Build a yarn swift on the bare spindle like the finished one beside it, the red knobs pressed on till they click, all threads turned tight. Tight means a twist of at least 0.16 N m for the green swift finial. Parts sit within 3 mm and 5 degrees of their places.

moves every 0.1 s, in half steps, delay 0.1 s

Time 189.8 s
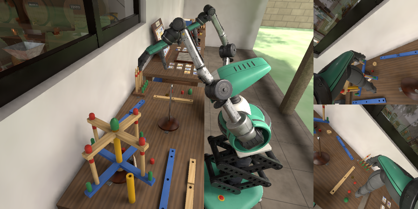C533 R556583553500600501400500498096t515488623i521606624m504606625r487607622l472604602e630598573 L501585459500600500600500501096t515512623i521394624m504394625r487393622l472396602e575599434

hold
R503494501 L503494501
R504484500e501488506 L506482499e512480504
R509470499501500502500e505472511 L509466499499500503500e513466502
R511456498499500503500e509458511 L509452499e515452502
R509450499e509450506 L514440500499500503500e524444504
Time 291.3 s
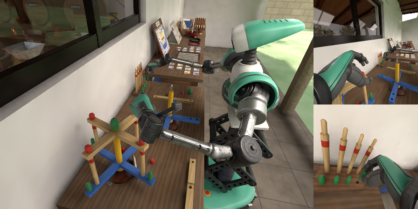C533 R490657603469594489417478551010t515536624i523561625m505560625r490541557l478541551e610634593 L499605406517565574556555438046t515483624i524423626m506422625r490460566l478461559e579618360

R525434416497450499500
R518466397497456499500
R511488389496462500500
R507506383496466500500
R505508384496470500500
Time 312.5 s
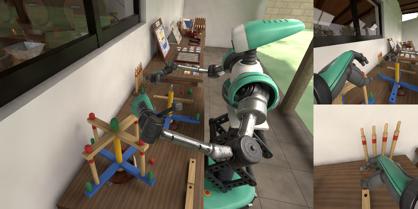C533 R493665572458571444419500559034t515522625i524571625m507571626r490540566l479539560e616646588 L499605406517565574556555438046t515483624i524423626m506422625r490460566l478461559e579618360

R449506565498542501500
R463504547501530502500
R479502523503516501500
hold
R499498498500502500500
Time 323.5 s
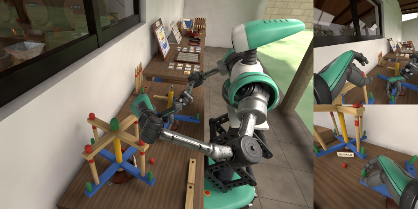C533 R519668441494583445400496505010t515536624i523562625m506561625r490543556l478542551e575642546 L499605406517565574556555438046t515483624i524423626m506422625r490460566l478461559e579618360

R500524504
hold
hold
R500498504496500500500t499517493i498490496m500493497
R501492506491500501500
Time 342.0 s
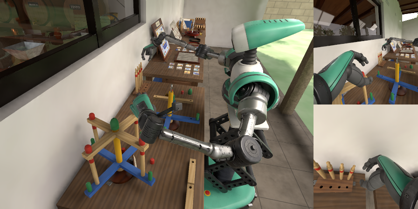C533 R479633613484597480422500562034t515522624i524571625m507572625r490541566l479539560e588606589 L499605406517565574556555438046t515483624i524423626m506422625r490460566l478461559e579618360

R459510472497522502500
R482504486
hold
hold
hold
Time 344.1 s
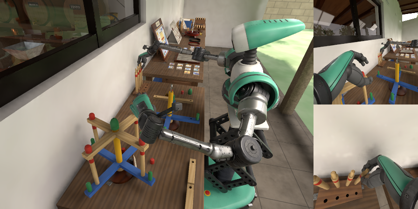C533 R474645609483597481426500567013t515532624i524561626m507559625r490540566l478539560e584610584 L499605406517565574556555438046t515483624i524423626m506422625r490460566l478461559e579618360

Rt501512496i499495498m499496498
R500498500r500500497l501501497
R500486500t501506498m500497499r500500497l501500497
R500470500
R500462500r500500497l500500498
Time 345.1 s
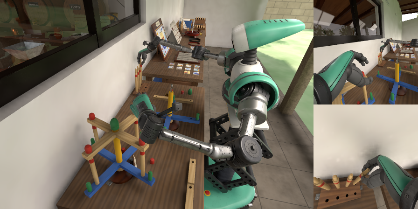C533 R474638609482597481426500567011t515534623i524561625m506558624r490541558l479540553e583607584 L499605406517565574556555438046t515483624i524423626m506422625r490460566l478461559e579618360

R515478502499496498500i499496499r500501498l500501498
R533456503498492497500
R552430503496488498500
R564420500496486498500r499502499
R569414490495484496500t501508498i499495498e547476537
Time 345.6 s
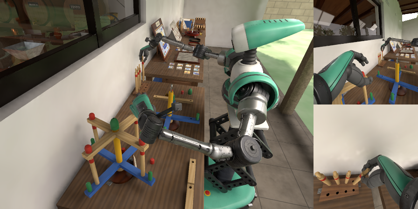C533 R484626609486597478421502562011t515534623i524561625m506558624r490542556l478541551e590605590 L499605406517565574556555438046t515483624i524423626m506422625r490460566l478461559e579618360

R569416474495482496500t501509498i499494498m500497499e543476532
R562430448495480496500t501511497i499493498e542484526
R555446426496480498500m499496498
R542470405497482499500
R530488394498484501500t501510497
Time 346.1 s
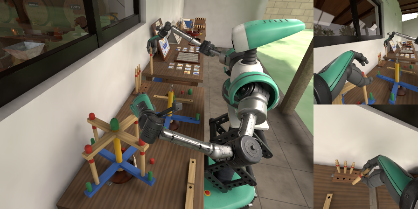C533 R499610595491596474413505548010t515535624i524561625m506558624r490543556l478541551e601602597 L499605406517565574556555438046t515483624i524423626m506422625r490460566l478461559e579618360

R520504389498486501500
R513512388497488502500
R510514388497490502500
R510514388497490502500e490506495
R512516387497488502500e486504492
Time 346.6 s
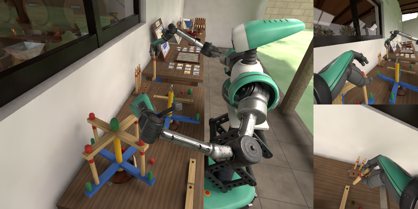C533 R503612569492596473408504540010t515535624i524561625m506558624r490543556l478541551e601605597 L499605406517565574556555438046t515483624i524423626m506422625r490460566l478461559e579618360

R510516388497488502500e482508490
R510514388497490502500
R510516388497490502500t501508498m501498500
R511516389498490504500t501506498i499494498m501499500
R511516389498488504500
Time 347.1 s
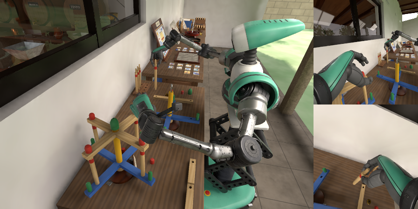C533 R506617539493595470405502531010t515534624i524561625m506558624r490543556l478541551e594607593 L499605406517565574556555438046t515483624i524423626m506422625r490460566l478461559e579618360

R511514389498488504500
R511514389497490502500e457502465
R511514389497490502500
R511514389498490504500
R508516389499488503500
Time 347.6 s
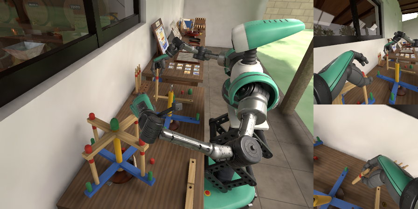C533 R508621510493594467402500521010t515534624i524561625m507558625r490543556l478541551e582609583 L499605406517565574556555438046t515483624i524423626m506422625r490460566l478461559e579618360

R500516394501488502500
R467516421507484500500
R437518452514480500500
R432514486516482499500e472482459
R445508506513486502500t502509498m500498499
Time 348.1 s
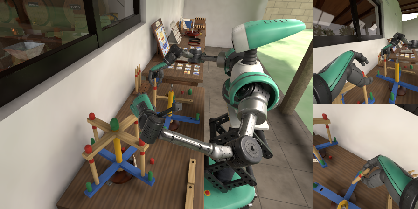C533 R501626490497596473400499507010t515534624i524561625m507558625r490543556l478541551e571608568 L499605406517565574556555438046t515483624i524423626m506422625r490460566l478461559e579618360

R468502513t502510497i498493498m500497499
R488500507503498501500t502511497
Rt501507498i499495498m500498499
hold
hold
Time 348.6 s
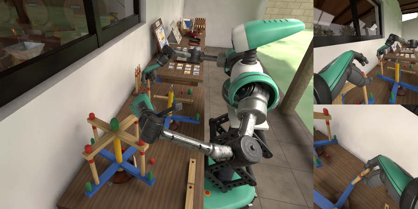C533 R495626492498597478400499503010t515534624i524561625m507558625r490543556l478541551e570607567 L499605406517565574556555438046t515483624i524423626m506422625r490460566l478461559e579618360

R497502507
R493506511
hold
hold
hold
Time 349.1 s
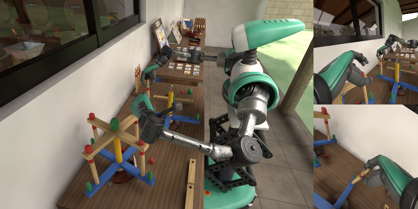C533 R494627493498597478400499503010t515534624i524561625m507558624r490543556l478541551e570607568 L499605406517565574556555438046t515483624i524423626m506422625r490460566l478461559e579618360

R503500501
R504500502
R504506502
R503510501
R500512500
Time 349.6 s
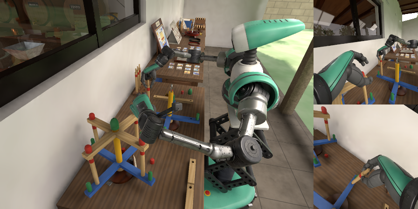C533 R495629493498597478400499503010t515534624i524561625m507558624r490543556l478541551e571608568 L499605406517565574556555438046t515483624i524423626m506422625r490460566l478461559e579618360

R500510500
R500508500
hold
hold
hold
R502504496503500501500
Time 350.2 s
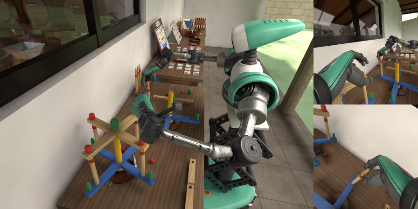C533 R495630493498597478400499503010t515534624i524561625m507558624r490543556l478541551e571609568 L499605406517565574556555438046t515483624i524423626m506422625r490460566l478461559e579618360

R504510491506500501500
R504512488507500503500
R503510489506500501500t501505499i499496499m500499500
R501506494t500502500i500499500
Rt500499500i500501500m500501500
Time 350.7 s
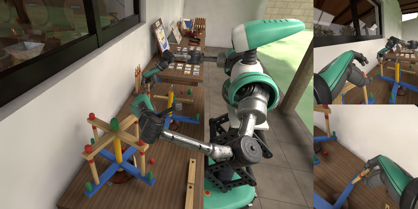C533 R495633491497598482400498503011t515534624i524562625m507558625r490543556l478541551e570609566 L499605406517565574556555438046t515483624i524423626m506422625r490460566l478461559e579618360

R500500500t500499500i500501500m500502500
Rt500498500i500502500m500503500
hold
hold
Rt500499500m500502500r500498504l500500502
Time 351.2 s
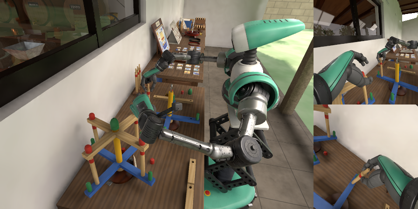C533 R495633491497598482400498503016t515532624i524564625m507561625r490543556l478541551e570609566 L499605406517565574556555438046t515483624i524423626m506422625r490460566l478461559e579618360

R501494502t500497500i500501500m500504500l500499503
R501472506t500491500i500507500m500509500r500498507l501498506
R501450516503502501500r500500504
R493448545507504500500m500506500r500500504l500500503
R484460576515506498500l500500502e511468521
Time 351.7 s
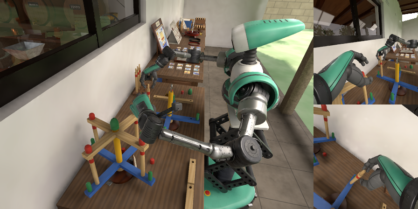C533 R494625497497599485400498505032t515523624i524571625m507571625r490541563l478540557e570606567 L499605406517565574556555438046t515483624i524423626m506422625r490460566l478461559e579618360

R476478597520510497500i499501500r500500502l500500502e513470525
R472492607522512498500r500500502e512476523
R470500611524512497500e514484522
R469498609526512496500r500499501l501500501e508484514
R471498608526512496500r500499501e510484513
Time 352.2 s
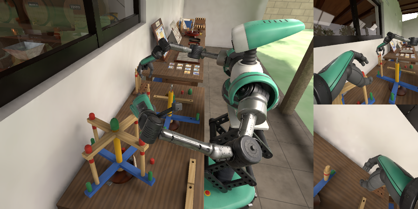C533 R487623523499600504401499513034t515523624i523571625m507571625r490541565l478539559e573600573 L499605406517565574556555438046t515483624i524423626m506422625r490460566l478461559e579618360

R471502608526512496500e509486511
R469498609524512497500
R469502609525512494500
R469500609525512494500
R469502609523512495500
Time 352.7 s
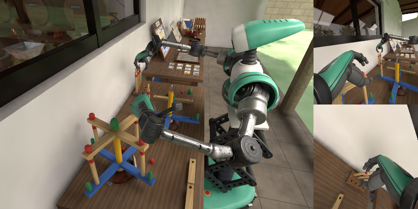C533 R479623555507596527403500525034t515523624i523571625m507571625r490540566l479539559e574597573 L499605406517565574556555438046t515483624i524423626m506422625r490460566l478461559e579618360

R472504610518512496500
R474508610512510497500
R478516613498510501500e504498507
R483526612485510507500
R489534611470510512500
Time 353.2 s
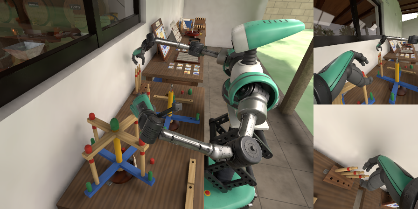C533 R473626581510596528406500533034t515523624i523571625m507571625r490540566l479539559e574596574 L499605406517565574556555438046t515483624i524423626m506422625r490460566l478461559e579619360

R496540599458508516500
R499534578461506517500
R502524556471504514500
R501512528484502508500
hold
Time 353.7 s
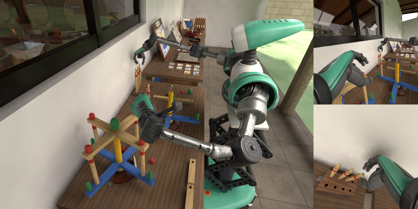C533 R472634599499600499407500538034t515523624i523571625m507571625r490540566l479539559e578601579 L499605406517565574556555438046t515483624i524423626m506422625r490460566l478461559e579618360

hold
hold
R497524499
R496548498502500499500t500502500i500497500m500498500
R496558498t500501500i500499500m499500500
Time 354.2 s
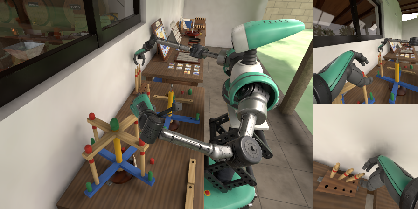C533 R472638598500600500407500538033t515523624i523571625m507571625r490540566l479539559e578603579 L499605406517565574556555438046t515483624i524423626m506422625r490460566l478461559e579618360

R496548498t501506499i500497499m499498499r500500499l500500499
R499528498t500503500i500498500m500497500r501500500l500499500
Rt500503500i500498500m500498500r500500499
Rt500499501m500500501r500500501l500500501
R500500500t499500500m500500501
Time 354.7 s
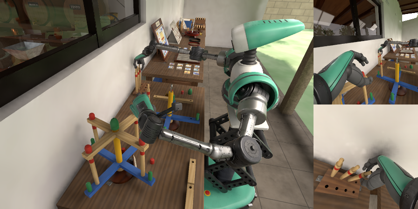C533 R471645598500600500407500538027t515526624i523568625m506569625r490540566l479539560e578606579 L499605406517565574556555438046t515483624i524423626m506422625r490460566l478461559e579618360

Rt500505499i500497499m500498499r500500499l500501499
R500500500t500504500i500496500m500496500r500501500l501500500
Rt500508500i500491500m500491500r500501500
Rt500502501i500495501m500491501r500500501l500500501
Rt500503500i500496500m500495500
Rt500500499i500499500m500500499
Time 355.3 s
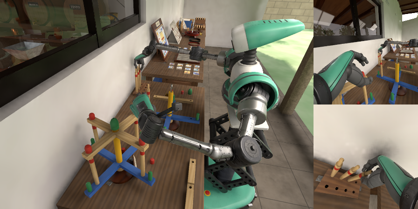C533 R471645598500600500407500538013t515532624i523561626m506560626r490541566l479539560e578606579 L499605406517565574556555438046t515483624i524423626m506422625r490460566l478461559e579618360

Rt501506498i500497499m500499499r500500499l500500499
Rt501510497i499496498m500497498r500500497l501500497
Rt501512497i499494498m500495498
R502496499m500495498r500500497
R500484500r500500497l501500497
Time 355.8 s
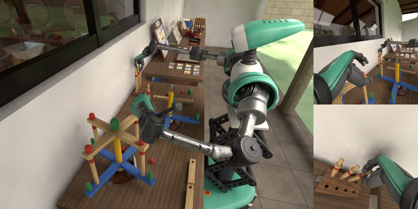C533 R471645598500600500407500538010t515535624i523560625m506560625r490540563l479539557e578606579 L499605406517565574556555438046t515483624i524423626m506422625r490460566l478461559e579618360

R500470500i499494498m500494498r500500497
R500464500r500500497
R502464499r500500497l500500498
R502478499
Rt501508497i499495498m499496498r500501497l500500498
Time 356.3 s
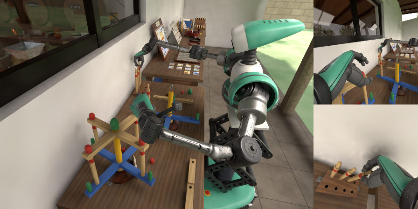C533 R471638598500600500407500538010t515534624i523560625m507560625r490540560l479539554e577603578 L499605406517565574556555438046t515483624i524423626m506422625r490460566l478461559e579618360

R500498500t500506498i499496499l500501498
hold
R503496498498498501500m500497499r499501499
R522488491496492500500i500496499r499501499l500501499e525498529
R545476481491484501500
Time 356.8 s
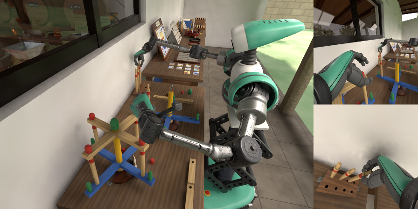C533 R472637597499600499407500537011t515534624i523560625m506559625r490541557l479540552e579603581 L499605406517565574556555438046t515483624i524423626m506422625r490460566l478461559e579618360

R569462471487476501500
R585456463484468501500t501509497m500496498r500502499
R592452459480466498500t501510497i499495498m500495498l500501500
R594450458479466497500t501511497
R595450455481464496500i499494498e564492538
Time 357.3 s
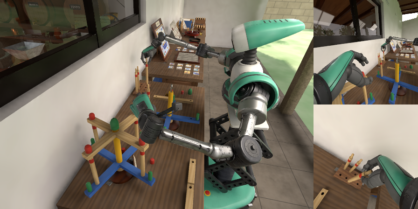C533 R491627588501599487401503513010t515534623i524559625m506559625r490543556l478542551e597605595 L499605406517565574556555438046t515483624i524423626m506422625r490460566l478461559e579618360

R595450455481464496500
R593450456480466494500m500494498
R593452456480466491500
R591456453483464492500
R586458449486464492500
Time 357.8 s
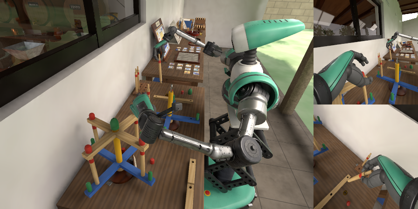C533 R518614575513595473402507479010t515534624i524559625m507559625r490543556l478542551e610604601 L499605406517565574556555438046t515483624i524423626m506422625r490460566l478461559e579618360

R582462442488462491500
R576468436490462492500
R572476430494460494500
R567482425495460496500
R558488419497460499500e497496499
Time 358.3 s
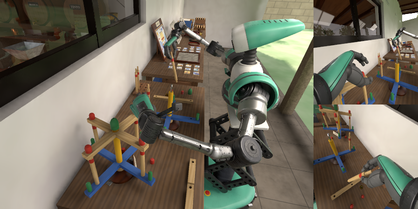C533 R536608560525593473414509451010t515534624i524559625m507559625r490543556l478542551e614603603 L499605406517565574556555438046t515483624i524423626m506422625r490460566l478461559e579618360

R552496413500460500500
R544504411502460503500
R537510408504460507500
R529516407504462510500
R525520407503462512500t502509498i499496499m499495498
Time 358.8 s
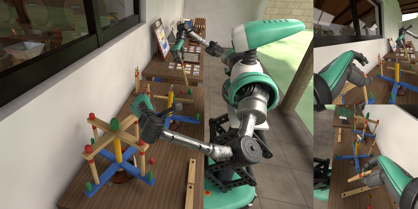C533 R549609536529595487438508422010t515534624i524559625m507559625r490543556l478542551e609604601 L499605406517565574556555438046t515483624i524423626m506422625r490460566l478461559e579618360

R522524406503462512500t502510497i499495498m499494497
R520524407504464514500t502509498i499495499m500495498e453508477
R520526407502464515500t501509497e450506472
R520524407501464516500t501511496i498494498m500495497e451508471
R520526407501464516500
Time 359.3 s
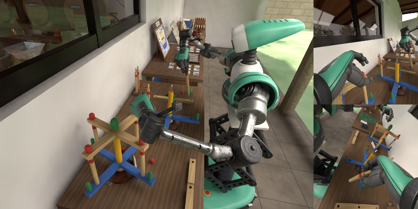C533 R554616512519598499467505406010t516534624i524559626m506559625r490543556l478542551e596607594 L499605406517565574556555438046t515483624i524423626m506422625r490460566l478461559e579618360

R520526407498464515500t500511497
R520526407498464515500m500495498
R520526407496464517500
R518526408496464517500
R519524413495466515500
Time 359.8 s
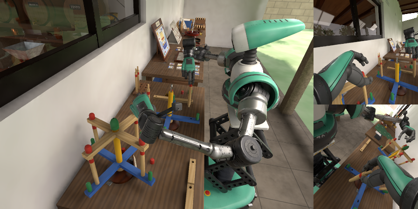C533 R558623488505600501499501400010t516534624i523559625m506559624r490543556l478542551e581611582 L499605406517565574556555438046t515483624i524423626m506422625r490460566l478461559e579618360

R517520428496474512500
R512514450495482508500e477504470
R506508475498490504500
R502502492
hold
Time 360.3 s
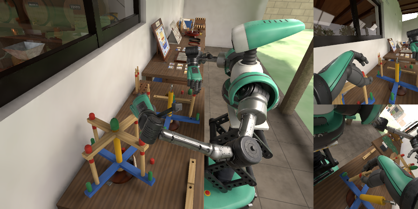C533 R561626477499600500514500401010t515534624i523559625m506559624r490543556l478542551e575612574 L499605406517565574556555438046t515483624i524423626m506422625r490460566l478461559e579618360

R501498502498500501500
hold
R503500501
R508502502
R512504504
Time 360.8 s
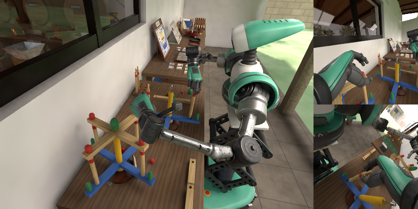C533 R561626477498600499514499401010t515534624i523559625m506559624r490543556l478542551e575612575 L499605406517565574556555438046t515483624i524423626m506422625r490460566l478461559e579618360

R511504503
R506502501
hold
hold
hold
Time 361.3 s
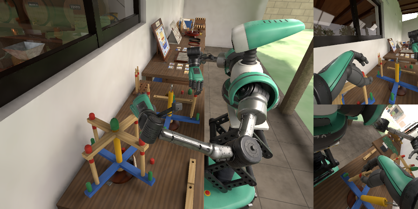C533 R563627477498600499514499401010t515534624i523559625m506559624r490543556l478542551e576613575 L499605406517565574556555438046t515483624i524423626m506422625r490460566l478461559e579618360

R501500502
hold
R503504501
R503510501t500511496i499495498
R501514502
R500512500
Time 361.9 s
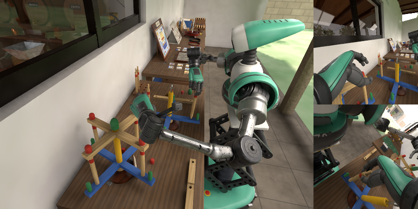C533 R563629477498600499514499401010t515534624i523559625m506559625r490543556l478542551e577614576 L499605406517565574556555438046t515483624i524423626m506422625r490460566l478461559e579618360

hold
R500502500
hold
hold
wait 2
R501500502
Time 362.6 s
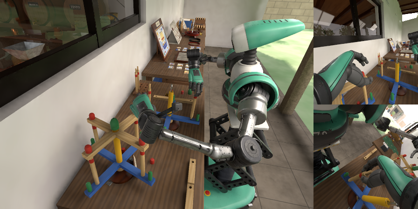C533 R563630478498600499514499401010t515534624i523559625m506559625r490543556l478542551e577614576 L499605406517565574556555438046t515483624i524423626m506422625r490460566l478461559e579618360

hold
hold
R500500500
hold
Rt500507498i500497499m500496498
R500494500
R500488500
R500490500m500496499
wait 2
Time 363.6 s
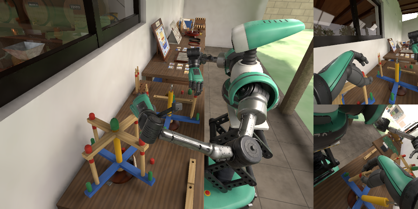C533 R563628478498600499514499401010t515534624i524560625m507560625r490543556l478542551e577613576 L499605406517565574556555438046t515483624i524423626m506422625r490460566l478461559e579618360

hold
hold
hold
hold
hold
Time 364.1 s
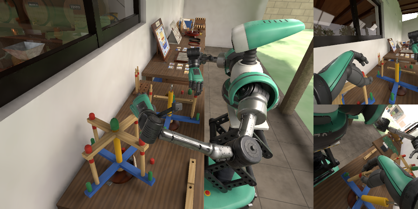C533 R563628478498600499514499401010t515534624i524560625m507560625r490543556l478542551e577613576 L499605406517565574556555438046t515483624i524423626m506422625r490460566l478461559e579618360

hold
hold
hold
hold
hold
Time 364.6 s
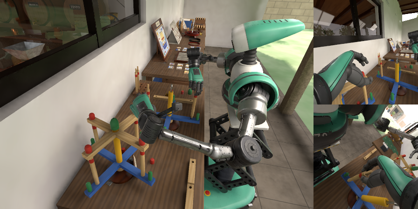C533 R563628478498600499514499401010t515534624i524560625m507560625r490543556l478542551e577613576 L499605406517565574556555438046t515483624i524423626m506422625r490460566l478461559e579618360

R497494495
R492488491
R493490493
hold
hold
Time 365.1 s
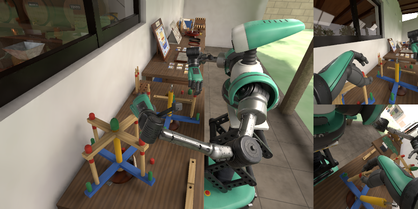C533 R562627476498600499514499401010t515534624i524560625m507560625r490543556l478542551e575613574 L499605406517565574556555438046t515483624i524423626m506422625r490460566l478461559e579618360

hold
hold
hold
hold
hold
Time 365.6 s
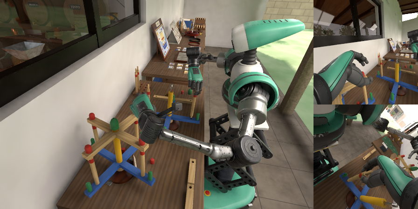C533 R562627476498600499514499401010t515534624i524560625m507560625r490543556l478542551e575613574 L499605406517565574556555438046t515483624i524423626m506422625r490460566l478461559e579618360

hold
Rt501507498m499495497
hold
hold
R500500500
